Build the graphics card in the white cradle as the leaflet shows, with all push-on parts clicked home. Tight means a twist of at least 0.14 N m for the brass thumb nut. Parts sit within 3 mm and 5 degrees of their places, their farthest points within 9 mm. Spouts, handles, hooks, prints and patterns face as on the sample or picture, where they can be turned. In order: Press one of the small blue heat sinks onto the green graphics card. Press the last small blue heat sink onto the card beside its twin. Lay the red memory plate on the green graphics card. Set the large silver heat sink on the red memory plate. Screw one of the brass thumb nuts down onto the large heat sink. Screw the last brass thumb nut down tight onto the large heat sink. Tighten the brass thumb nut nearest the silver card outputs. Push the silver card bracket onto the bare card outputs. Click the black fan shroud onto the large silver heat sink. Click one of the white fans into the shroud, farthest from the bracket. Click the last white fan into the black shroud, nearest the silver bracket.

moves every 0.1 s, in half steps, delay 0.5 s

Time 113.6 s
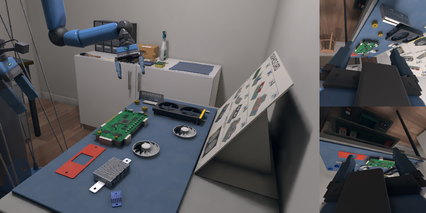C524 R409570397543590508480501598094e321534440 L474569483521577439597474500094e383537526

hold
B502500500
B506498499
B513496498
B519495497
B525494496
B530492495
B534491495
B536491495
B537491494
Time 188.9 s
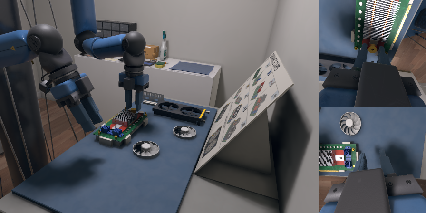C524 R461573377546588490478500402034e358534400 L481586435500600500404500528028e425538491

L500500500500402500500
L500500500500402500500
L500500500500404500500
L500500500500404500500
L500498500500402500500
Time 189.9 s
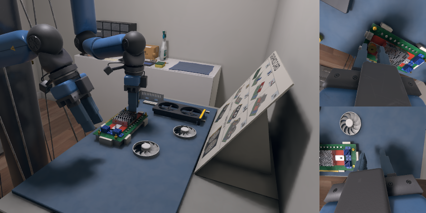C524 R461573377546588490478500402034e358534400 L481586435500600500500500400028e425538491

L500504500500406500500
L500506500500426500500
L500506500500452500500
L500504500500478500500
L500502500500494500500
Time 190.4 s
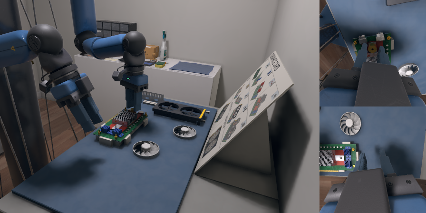C524 R461573377546588490478500402034e358534400 L481586435500600500580500440028e425538491

hold
L498500501500500500482
hold
hold
hold
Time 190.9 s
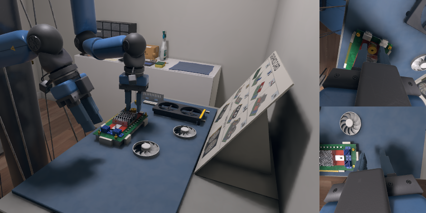C524 R461573377546588490478500402034e358534400 L481587435500600500599500486028e425538491

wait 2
L500500500500508500500
L500500500500544500500
L500500500500584500500
L500500500500602500500
L500500500500604500500
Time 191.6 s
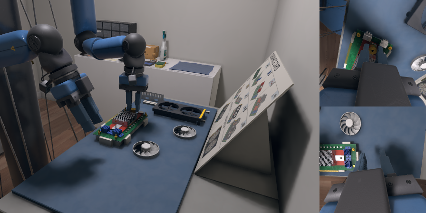C524 R461573377546588490478500402034e358534400 L481587435500600500599500486020e425538491

L500500500500606500500
L500500500500606500500
L500500500500604500500
L500500500500604500500
L500500500500606500500
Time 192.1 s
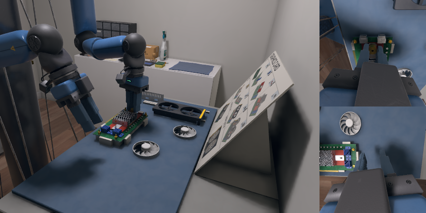C524 R461573377546588490478500402034e358534400 L481587435500600500578500437020e425538491

L500500500500606500500
L500500500500606500500
L500500500500606500500
L500500500500606500500
L500500500500604500500
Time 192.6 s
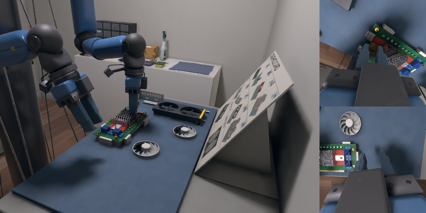C524 R461573377546588490478500402034e358534400 L481587435500600500489500401020e425538491

L500500500500604500500
L500500500500606500500
L500500500500606500500
L500500500500598500510
L500500500500560500508
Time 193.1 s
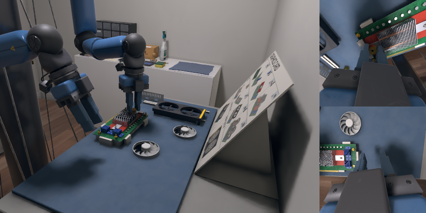C524 R461573377546588490478500402034e358534400 L481587435500600500410500457020e425538491

L500500500500520500500
hold
hold
hold
L500494500500486500500
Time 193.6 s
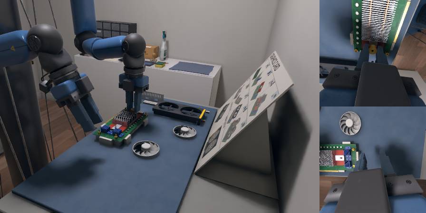C524 R461573377546588490478500402034e358534400 L481587435500600500414500550020e425538491

L500490500500466500500
L500490500500434500500
L500494500500406500500
L500496500500394500500
L500498500500392500500
L500500500500392500500
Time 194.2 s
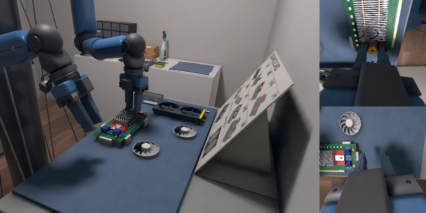C524 R461573377546588490478500402034e358534400 L481587435500600500416500555028e425538491

L500500500500390500500
L500500500500390500500
L500500500500392500500
L500500500500392500500
L500498500500392500500
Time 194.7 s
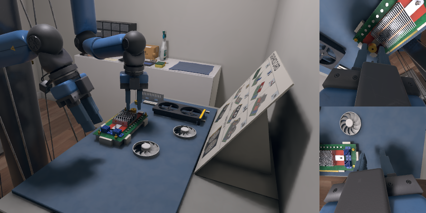C524 R461573377546588490478500402034e358534400 L481586435500600500404500473028e425538491

L500498500500392500500
L500500500499392498500
L499500498499392498500
L499500498500392500500
L500502500500392500500
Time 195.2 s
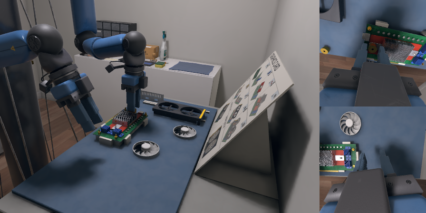C524 R461573377546588490478500402034e358534400 L481586435500600500474500403028e426538491

L500504500500396500500
L498506501500420500500
L500508500500450500500
L500506500500476500500
hold
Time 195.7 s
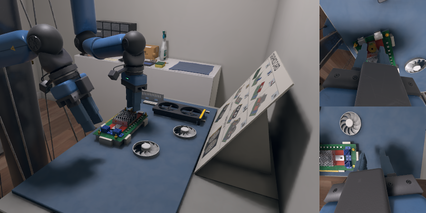C524 R461573377546588490478500402034e358534400 L481586434500600500570500428028e425538491

hold
L498500501500502500482
hold
hold
hold
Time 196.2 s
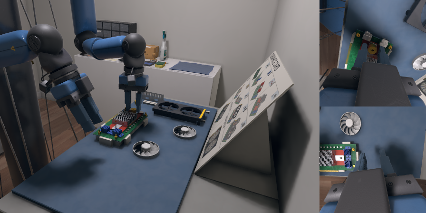C524 R461573377546588490478500402034e358534400 L481587434500600500599500484028e425538491

L500500500500506500500
L500500500500544500500
L500500500500584500500
L500500500500600500500
L500500500500602500500
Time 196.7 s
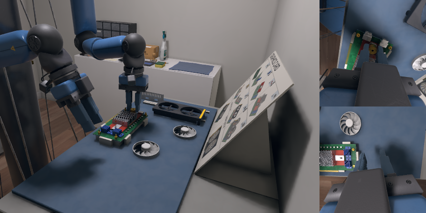C524 R461573377546588490478500402034e358534400 L481587435500600500599500483020e425538491

L500500500500604500500
L500500500500604500500
L500500500500604500500
L500500500500604500500
L500500500500604500500
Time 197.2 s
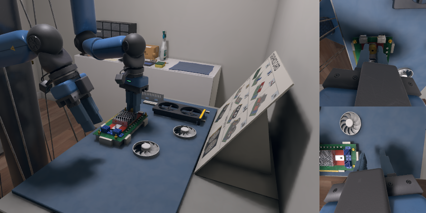C524 R461573377546588490478500402034e358534400 L481587435500600500577500436020e425538491

L500500500500604500500
L500500500500604500500
L500500500500604500500
L500500500500604500500
L500500500500604500500
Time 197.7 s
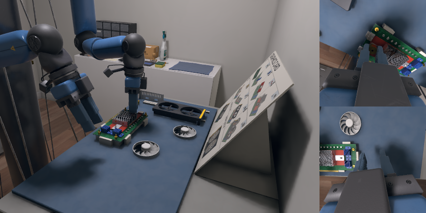C524 R461573377546588490478500402034e358534400 L481587435500600500489500401020e425538491

L500500500500604500500
L499500498500604500500
L499500498500604500500
L499500498500598500510
L499500498500560500509
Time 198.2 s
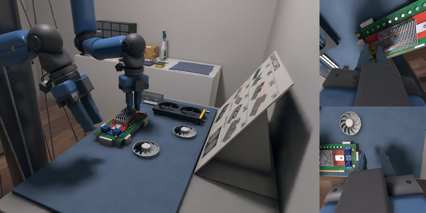C524 R461573377546588490478500402034e358534400 L481587435500600500411500455020e425538491

L499500498500520500500
hold
hold
hold
hold
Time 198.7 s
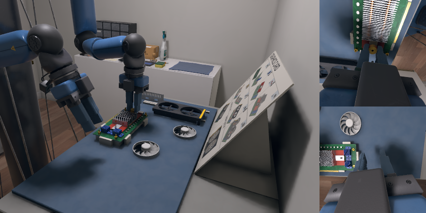C524 R461573377546588490478500402034e358534400 L481587435500600500413500549020e425538491

hold
R494500487500506500494 L501488502
R487500469500512500500 L500480503500496500506
R479500450500518500500 L501478507500488500500
R473500434500524503500 L499480511500480500500
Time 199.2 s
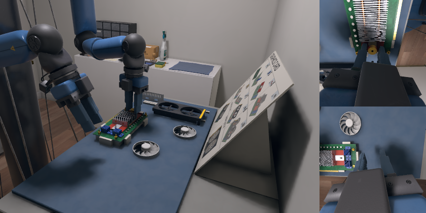C524 R461573377546588490478500402034e358534400 L481588434500600500417500556029e425538491

R469500422498530501500 L499486514500472500500
R469500419498532501500 L500490518500466500500
R472500429500528500500 L501494520500464500500
R478498443499522498500 L501496520500464500500
R485498460497514500500 L498498520500464500500
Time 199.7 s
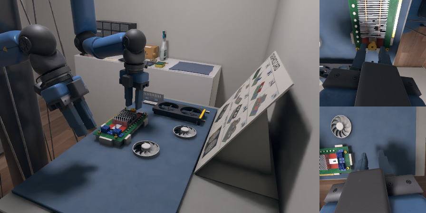C524 R458573368544589486468501405028e357534403 L481584436500600500414500551035e425538491

R491500476498510501500 L498498520500462500500
R495500488 L498500520501462502500
L501500520501464502500
L501502520500464500500
L500502518500464500500
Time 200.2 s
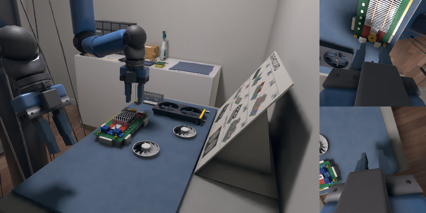C524 R451573350540588475446501416028e361535408 L481582441500600500402500521035e423538494

L498502520500464500500
L499502521500464500500
L501504520500462500500
L500504518502462499500
L498504520502464499500
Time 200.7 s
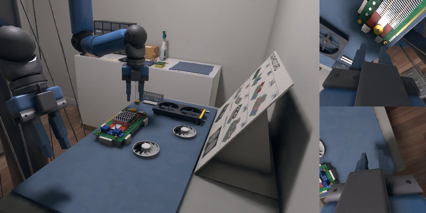C524 R450573347538589474443500417028e362535408 L481582446500600500401500485035e421538496

L500504518500464500500
L501504520500464500500
L499504521500464500500
L498504520500464500500
L500504518500464500500
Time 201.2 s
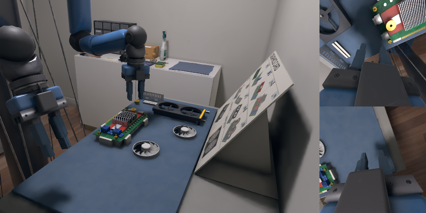C524 R450573347538588474444500417028e362535408 L481583452500600500413500451035e418537498

L500504518500464500500
L500504518500462500500
L499504521500462500500
L499504521500464500500
L501504520500464500500
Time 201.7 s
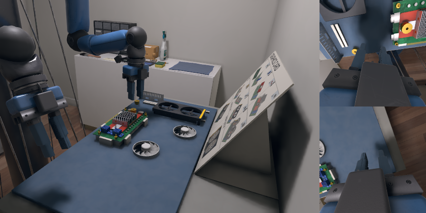C524 R450573347538588474444500417028e362535408 L481584457500600500435500424035e414537500

L500504518500464500500
L500504518500464500500
L498504520500464500500
L498504520500464500500
L501504520500464500500
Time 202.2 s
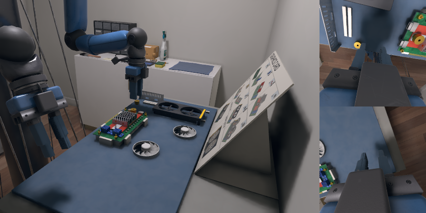C524 R450573347538588474444500417028e362535408 L481585463500600500466500406035e411537501

L501504520501464502500
L500504518503464500500
L498504517502468499500
L499502514500474500500
L499502511500482500500
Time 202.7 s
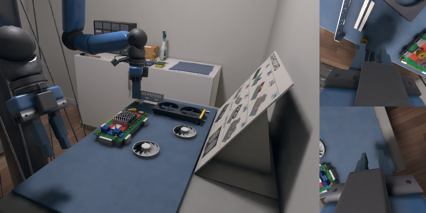C524 R450573347538588474444500417028e362535408 L480586468500600499500499400035e408536501

L501502507500486500500
hold
hold
hold
L500508500
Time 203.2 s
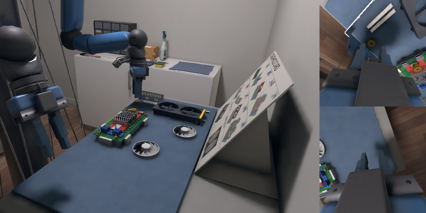C524 R450573347538588474444500417028e362535408 L481587472500600500530500405035e406536501

L501520502
L501528502
L501530502
L500522500
L500512500
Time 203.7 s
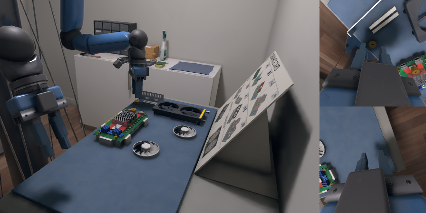C524 R450573347538589474444500417028e362535408 L481588473500600500534500406035e406536501

hold
L500502500
L500500500500500500465
hold
hold
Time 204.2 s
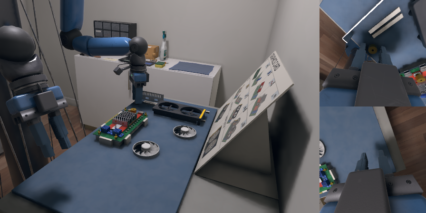C524 R450573347538589474444500417028e362535408 L481595473500600500534500406035e406536500

L500500500
hold
hold
hold
hold
L500488500
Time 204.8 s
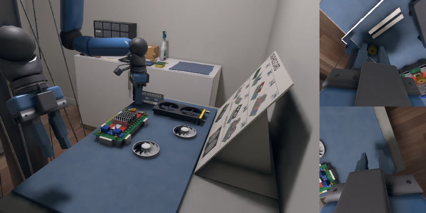C524 R450573347538588474444500417028e362535408 L481595473500600500534500406021e406536500

L499474498500498500500
L498456488500494500500
L496444477500488500500
L493446457500478500500
L489458439500468500500
L489474431500462500500
L490484428498462501500
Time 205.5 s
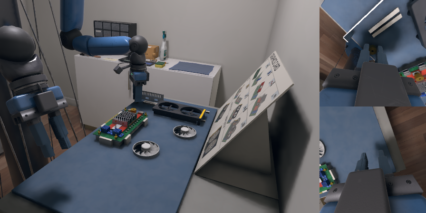C524 R450573347538589474444500417028e362535408 L481592473500600500535500406020e406536501

L488492429498462501500
L488496429498462501500
L488496429498462501500
L488496429500462500500
L488496429500462500500
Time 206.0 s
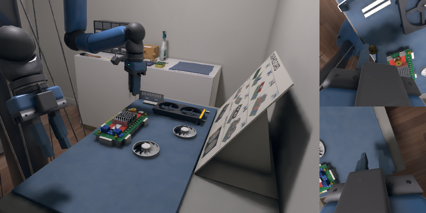C524 R450573347538588474444500417028e362535408 L478580458500600501559500419020e414537500

L488496429497462500500
L488496429497462500500
L490496428500462500500
L488496429500462500500
L488498429498462501500
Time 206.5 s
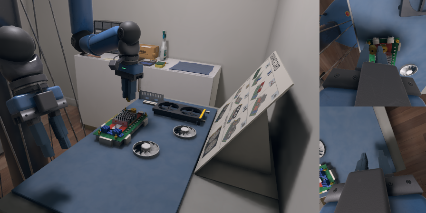C524 R450573347538588474444500417028e362535408 L475579441500600501582500442020e421538496

L490504435498466501500
L491508445500470500500
L491516458499476498500
L494520471499484498500
L498518486500492500500
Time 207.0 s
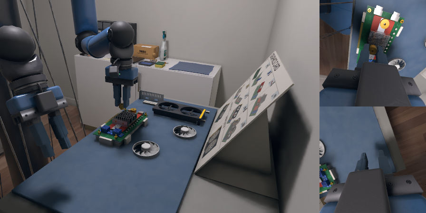C524 R450573347538588474444500417028e362535408 L472578421500600501597500475020e428537485

L499512496
L500506500
hold
hold
hold
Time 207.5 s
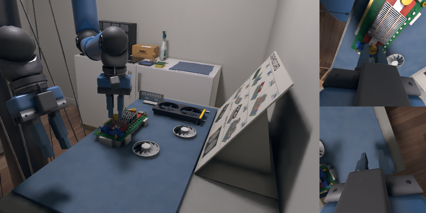C524 R450573347538589474444500417028e362535408 L470581407500600500600500501020e432535476

L498504501
L500510503
L500514503
L500512500
L500510500
L500506500
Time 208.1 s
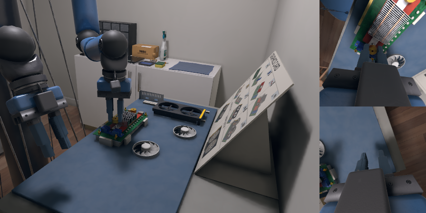C524 R450573347538589474444500417028e362535408 L470583406500600500600500502020e432535476

L500504500
hold
hold
L500500500500542500500
L500502500500588500500
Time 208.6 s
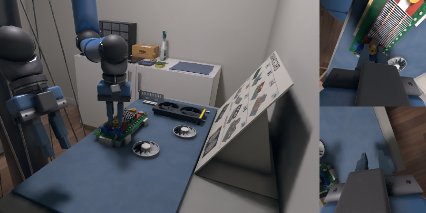C524 R450573347538589474444500417028e362535408 L470586407500600500600500502020e432535476

L500502500500602500500
L500502500500604500500
L500502500500604500500
L500502500500604500500
L500502500500604500500
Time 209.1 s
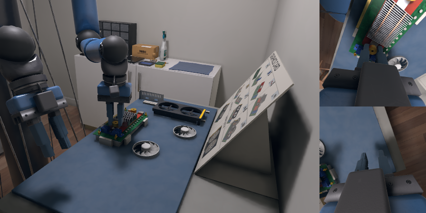C524 R450573347538588474444500417028e362535408 L470587407500600500599500489020e432535476

L498502501500604500500
L498502501500604500500
L498502501500604500500
L498502501500604500500
L498502501500604500500
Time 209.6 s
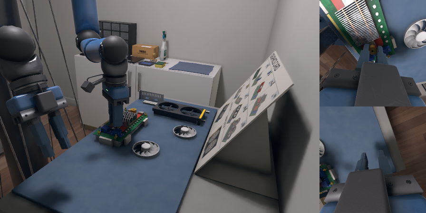C524 R450573347538588474444500417028e362535408 L470587407500600500546500411020e432535476

L498502501500604500500
L498502501500604500500
L498502501500604500500
L498502501500602500500
L500502503500602500500
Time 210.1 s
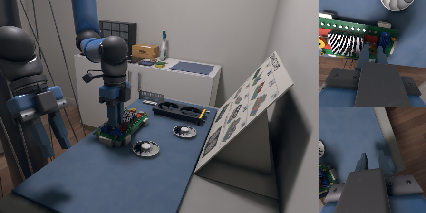C524 R450573347538589474444500417028e362535408 L470587406500600500450500413020e432535476

L500502503500596500510
L500502503500560500509
L500502503500522500500
hold
hold
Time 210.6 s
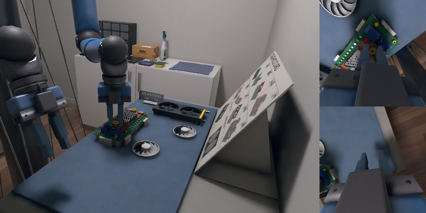C524 R450573347538588474444500417028e362535408 L470587406500600500400500494020e432535477

hold
hold
hold
L500494497500484500500
L500492497500464500500
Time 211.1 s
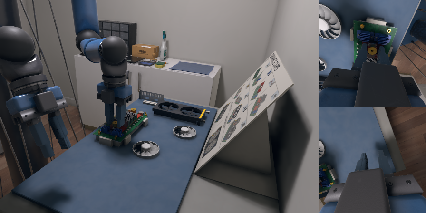C524 R450573347538589474444500417028e362535408 L469587407500600500408500540029e432535477

L500492500500436500500
L498494501500410500500
L500498500500398500500
L500500500500396500500
L500500500500396500500
L500500500498396501500
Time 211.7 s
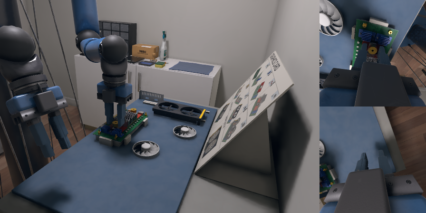C524 R450573347538588474444500417028e362535408 L470586406500600500404500527029e432535476

L500500500498396501500
L500500500500396500500
L500498500500396500500
L500498500500396500500
L500500500500396500500
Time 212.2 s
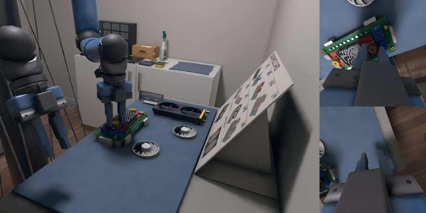C524 R450573347538588474444500417028e362535408 L469586406501600500421500439029e432535476

L500500500500396500500
L500500500500396500500
L500500500500396500500
L498502501498396501500
L498502501498402501500
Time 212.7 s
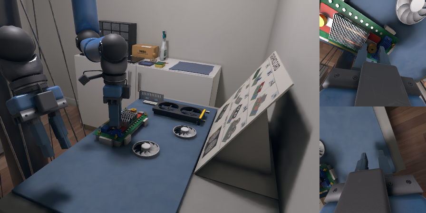C524 R450573347538588474444500417028e362535408 L470586406500600500508500400029e432535476

L500504500500424500500
L500504500500452500500
L500502500500476500500
hold
L500500500
